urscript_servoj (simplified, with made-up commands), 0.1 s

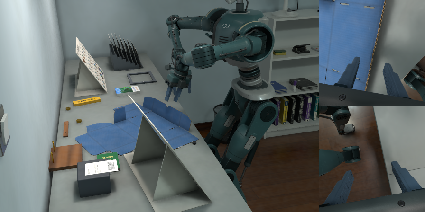R joints 85 55 -120 134 65 -57 -5, 280 -160 42, -1 19 -98, 100 0 -1, 73. L joints 92 30 -110 124 59 -74 32, 395 75 107, 35 -3 -94, -88 -37 -31, 45. Torso joints 415. Base. Camera 750 1673 786, -17 -90 -40, -98 20 -4
right: servoj([1.4885, 0.9614, -2.0950, 2.3428, 1.1265, -1.0031, -0.0955])
right: rq_move(86)
left: servoj([1.6051, 0.5200, -1.9265, 2.1604, 1.0338, -1.2969, 0.5665])
left: rq_move(150)
set_torso([0.415])
set_base([0.000, 0.000, 0.0000])

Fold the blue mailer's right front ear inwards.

left: servoj([1.5664, 0.5103, -1.9470, 2.1203, 0.9909, -1.2713, 0.5598])
left: rq_move(185)
